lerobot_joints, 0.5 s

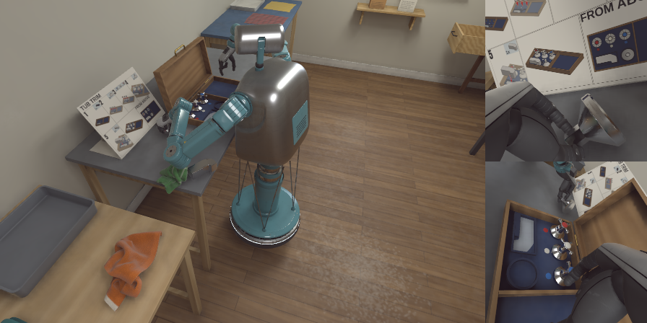R joints 87 65 -52 124 100 -85 -2, 418 -227 1013, -7 -12 -99, 48 86 -14, 40, tips 15 9 125, 15 84 125, 7 44 74. L joints 50 47 -49 128 22 -102 102, 509 241 852, 19 -20 -96, -72 -70 0, 9, tips 15 -31 125, 15 -65 126, 7 -44 65. Torso joints 226. Base. Camera -455 1108 1824, 36 -62 -69, -86 -51 1
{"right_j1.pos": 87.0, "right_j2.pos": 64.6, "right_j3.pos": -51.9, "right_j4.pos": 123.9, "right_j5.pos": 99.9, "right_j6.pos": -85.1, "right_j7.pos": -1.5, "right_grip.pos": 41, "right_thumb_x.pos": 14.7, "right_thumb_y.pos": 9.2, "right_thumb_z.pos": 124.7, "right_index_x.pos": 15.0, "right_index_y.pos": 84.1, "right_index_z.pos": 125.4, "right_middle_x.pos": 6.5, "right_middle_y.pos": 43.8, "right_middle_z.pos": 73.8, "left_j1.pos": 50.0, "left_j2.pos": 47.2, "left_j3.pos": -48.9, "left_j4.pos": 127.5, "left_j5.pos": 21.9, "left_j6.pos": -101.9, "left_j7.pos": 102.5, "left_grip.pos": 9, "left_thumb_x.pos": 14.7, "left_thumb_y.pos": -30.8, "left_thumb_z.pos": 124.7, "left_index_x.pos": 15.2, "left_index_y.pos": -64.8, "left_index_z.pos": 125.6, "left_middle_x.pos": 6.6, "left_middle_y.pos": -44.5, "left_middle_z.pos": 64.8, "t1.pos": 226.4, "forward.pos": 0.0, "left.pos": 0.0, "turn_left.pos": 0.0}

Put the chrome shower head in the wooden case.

{"right_j1.pos": 86.9, "right_j2.pos": 64.6, "right_j3.pos": -51.9, "right_j4.pos": 123.9, "right_j5.pos": 99.9, "right_j6.pos": -85.1, "right_j7.pos": -1.6, "right_grip.pos": 41, "right_thumb_x.pos": 14.8, "right_thumb_y.pos": 9.0, "right_thumb_z.pos": 124.7, "right_index_x.pos": 15.1, "right_index_y.pos": 84.1, "right_index_z.pos": 125.4, "right_middle_x.pos": 6.6, "right_middle_y.pos": 43.8, "right_middle_z.pos": 73.5, "left_j1.pos": 59.7, "left_j2.pos": 40.2, "left_j3.pos": -50.9, "left_j4.pos": 122.3, "left_j5.pos": 26.4, "left_j6.pos": -112.6, "left_j7.pos": 94.3, "left_grip.pos": 0, "left_thumb_x.pos": 16.1, "left_thumb_y.pos": -38.9, "left_thumb_z.pos": 122.9, "left_index_x.pos": 16.3, "left_index_y.pos": -56.8, "left_index_z.pos": 123.6, "left_middle_x.pos": 6.6, "left_middle_y.pos": -44.5, "left_middle_z.pos": 64.7, "t1.pos": 226.4, "forward.pos": 0.0, "left.pos": 0.0, "turn_left.pos": 0.0}
